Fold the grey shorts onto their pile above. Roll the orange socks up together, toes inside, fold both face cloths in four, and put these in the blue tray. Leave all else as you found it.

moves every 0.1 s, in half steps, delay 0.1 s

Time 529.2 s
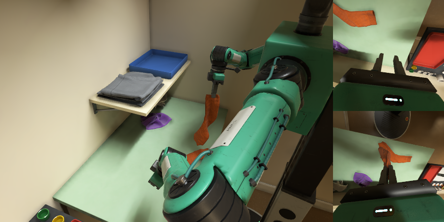C534 R565637494493598483503483401004e626615570 L495673393472589536448517416030e519569299

R498500499505470503500e481464517
R497498501507468504500
R499500502507468504500
R500500500507468504500
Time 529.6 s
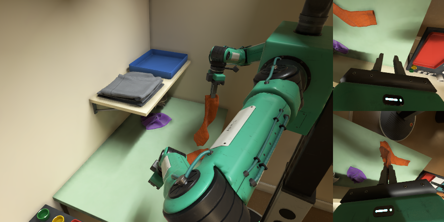C534 R564637494494599485523487403004e623610572 L494673393472589536448517416030e519569299

R500500500507466504500
R500500500507466504500
R500500500508468502500
R500500500508468502500
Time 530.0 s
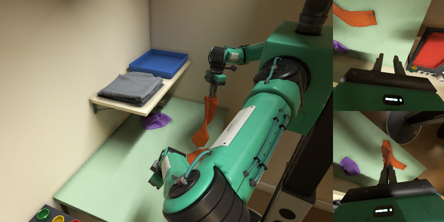C534 R563638494495599489546493412004e620609572 L495673393472589536448517416030e519569299

R498500499505466503500
R500500500505466503500
R500500500507468504500
R500502500506468506500
